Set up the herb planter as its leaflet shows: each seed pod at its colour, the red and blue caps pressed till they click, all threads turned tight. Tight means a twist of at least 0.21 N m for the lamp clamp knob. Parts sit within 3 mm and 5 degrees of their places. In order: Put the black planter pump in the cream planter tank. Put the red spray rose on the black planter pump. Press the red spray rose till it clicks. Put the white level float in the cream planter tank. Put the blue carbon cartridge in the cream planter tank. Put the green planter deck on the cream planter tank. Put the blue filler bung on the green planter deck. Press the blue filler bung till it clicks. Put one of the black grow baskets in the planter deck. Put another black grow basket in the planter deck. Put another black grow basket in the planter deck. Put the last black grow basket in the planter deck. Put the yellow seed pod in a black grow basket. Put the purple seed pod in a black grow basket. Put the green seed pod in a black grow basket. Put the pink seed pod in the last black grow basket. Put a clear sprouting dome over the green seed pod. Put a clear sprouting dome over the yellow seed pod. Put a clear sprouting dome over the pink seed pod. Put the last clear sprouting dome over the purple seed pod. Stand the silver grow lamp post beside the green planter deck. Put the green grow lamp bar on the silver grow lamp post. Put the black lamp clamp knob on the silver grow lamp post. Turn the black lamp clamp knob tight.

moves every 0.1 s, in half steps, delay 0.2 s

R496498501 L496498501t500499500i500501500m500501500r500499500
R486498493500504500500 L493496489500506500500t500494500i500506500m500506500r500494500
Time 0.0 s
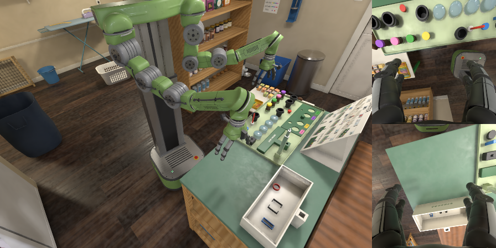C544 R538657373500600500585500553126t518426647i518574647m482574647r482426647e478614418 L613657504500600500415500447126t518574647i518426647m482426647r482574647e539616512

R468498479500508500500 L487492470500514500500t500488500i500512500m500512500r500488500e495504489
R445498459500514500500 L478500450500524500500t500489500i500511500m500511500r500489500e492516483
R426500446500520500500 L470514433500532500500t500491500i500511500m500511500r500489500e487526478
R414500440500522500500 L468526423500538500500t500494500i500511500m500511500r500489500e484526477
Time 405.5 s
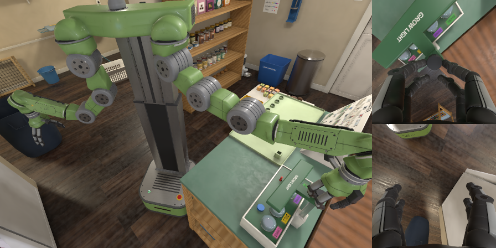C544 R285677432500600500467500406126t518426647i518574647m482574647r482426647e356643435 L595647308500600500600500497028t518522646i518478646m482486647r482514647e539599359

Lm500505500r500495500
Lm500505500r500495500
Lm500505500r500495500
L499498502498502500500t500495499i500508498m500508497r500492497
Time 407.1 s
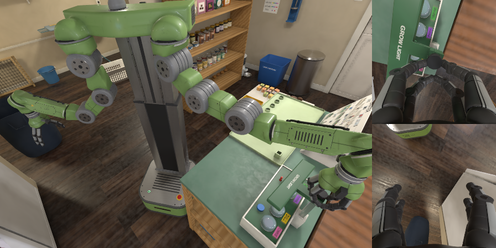C544 R285677432500600500467500406126t518426647i518574647m482574647r482426647e356643435 L593647309500600500581500441021t519519646i518481646m482495645r482505646e538600361

L497496507500536498500t500469483i500544472m500541467r500459467
L497496507500532498500t499468482i500545471m500541466r500458466
L497496507500520500500
hold
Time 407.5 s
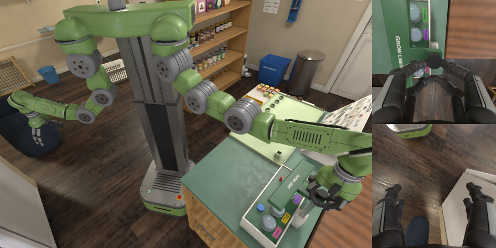C544 R285677432500600500467500406126t518426647i518574647m482574647r482426647e356643435 L593648310500600499563499422020t519518646i518482645m482496645r482505645e537600361

hold
hold
L499496504500512498500
L499496506500522498500
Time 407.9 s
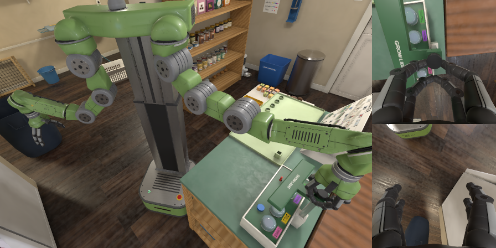C544 R285677432500600500467500406126t518426647i518574647m482574647r482426647e356643435 L592648310500600500558500419020t518518645i518482645m482496645r482505645e537600362

L497496507500526500500
L499496506500528500500
L499496506500528500500
L499496506498526499500
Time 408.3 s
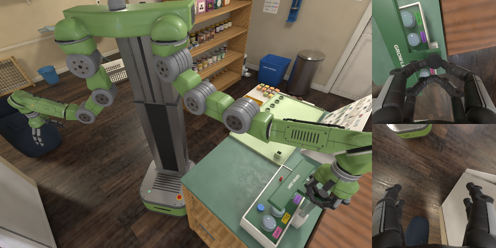C544 R284677432500600500467500406126t518426647i518574647m482574647r482426647e356643435 L592648311500600500543500410020t518518645i518482645m482496645r482505645e536600362

L499496506498516499500
hold
hold
hold
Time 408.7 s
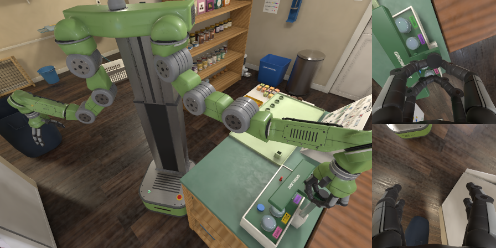C544 R284677432500600500467500406126t518426647i518574647m482574647r482426647e356643435 L592648311500600499532499405019t518518645i518482645m482496645r482505645e536601363

L501496504500512500500
L501496506500526500500
L500496508500530498500
L500496508500528498500
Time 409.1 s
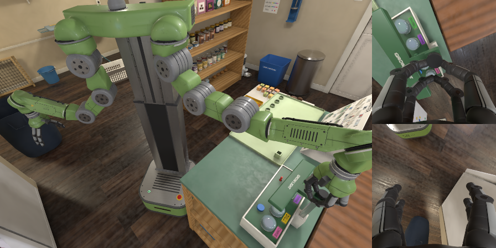C544 R284677432500600500467500406126t518426647i518574647m482574647r482426647e356643435 L591648312499600499521499402019t518518645i518483645m482496645r482505645e536600363

L501496506500518500500
hold
hold
Lt500475487i500535480m500533476r500466476
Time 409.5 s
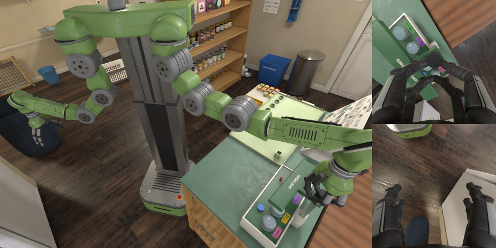C544 R284677432500600500467500406126t518426647i518574647m482574647r482426647e356643435 L591647312499600499511499401019t519518645i518482645m482495645r482505645e536600363

Lt500491497i500513496m500513494r500487494
Lt500501500i500500501m500500501r500500501
Lt500501500i500499500m500499500r500501500
Lt500501499i500499499m500499499r500501499
Lt500501499i500499499m500499499r500501499
Lt500504500i500495500m500494500r500506500
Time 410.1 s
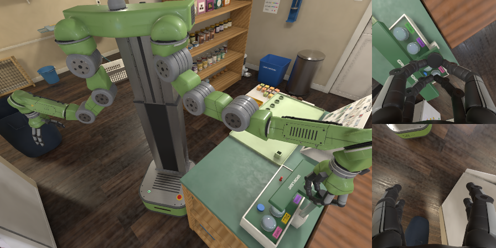C544 R285677432500600500467500405126t518426647i518574647m482574647r482426647e356643435 L592647312499600499511499401026t519521646i518480646m482493646r482507646e536599363

Lt500510500i500489500m500483500r500517500
Lt500509501m500482501r500518501
Lt500504501i500495501
Lt500499500i500500501
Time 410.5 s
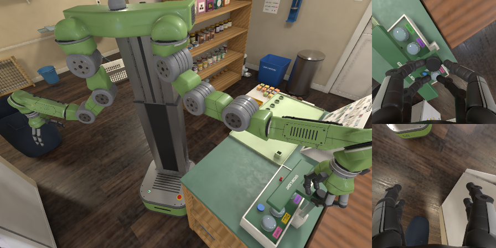C544 R285677432500600500467500405126t518426647i518574647m482574647r482426647e356643435 L592647312499600499511499401045t519531646i518470646m482477646r482523646e536599363

Lt500496500i500503500m500497500
hold
Lr500501500
Li500501500
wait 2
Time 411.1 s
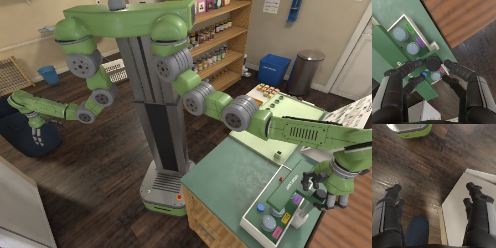C544 R285677432500600500467500406126t518426647i518574647m482574647r482426647e356643435 L592647312499600499511499401038t519527646i518473646m482473647r482527647e536599363

L499474502t500506500i500495500m500494500r500506500
L496450507t500512500i500489500m500488500r500512500
L476438528t500515500i500485500m500485500r500515500
L453442554
L441452565e448488551
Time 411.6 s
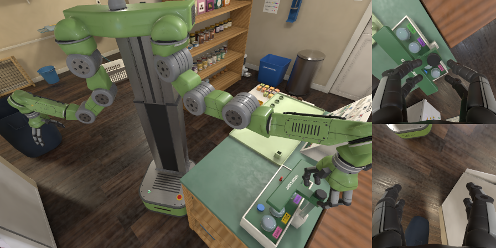C544 R285677432500600500467500406126t518426647i518574647m482574647r482426647e356643435 L588637316500600499511499401063t519540647i518461647m482461647r482539647e534596365

Re500500500 L441466565e446482552
L455480552e458486541
Re500502500 L471490536e473490525
L488496517
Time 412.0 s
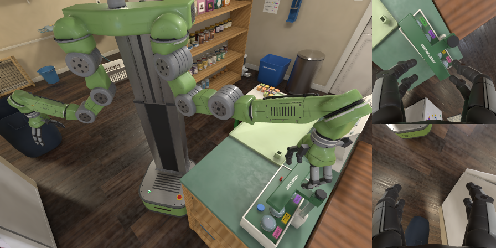C544 R284677432500600500467500406126t518426647i518574647m482574647r482426647e356643435 L578631327501600498511498401070t519543646i518457646m482457647r482542647e523595376

hold
hold
hold
L499498504
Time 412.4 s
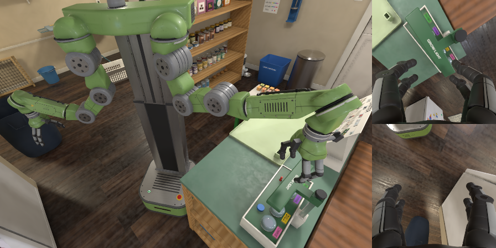C544 R285677432500600500467500405126t518426647i518574647m482574647r482426647e356643435 L577631329500600499511499401070t519543646i518457646m482457647r482543647e522594377

hold
hold
hold
hold
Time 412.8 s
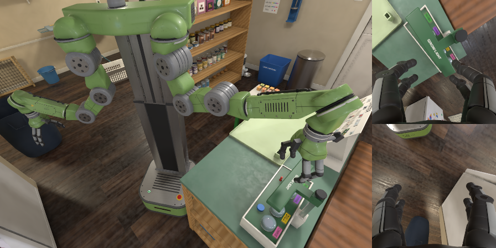C544 R284677432500600500467500406126t518426647i518574647m482574647r482426647e356643435 L576631329499600499511499401070t519543646i518457646m482457647r482543647e522593377

hold
hold
hold
hold
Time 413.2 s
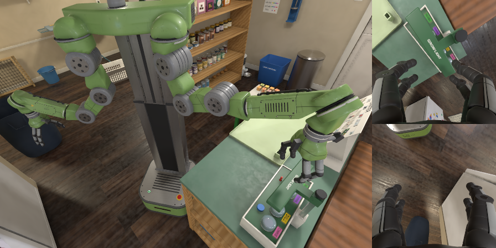C544 R285677432500600500467500406126t518426647i518574647m482574647r482426647e356643435 L577631329499600499511499401070t519543646i518457646m482457647r482543647e522593377

hold
hold
hold
hold
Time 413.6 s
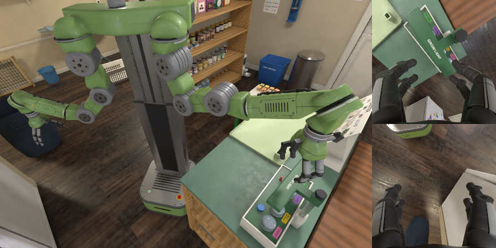C544 R284677432500600500467500406126t518426647i518574647m482574647r482426647e356643435 L577631329499600499511499401070t519543646i518457646m482457647r482543647e522593377

done
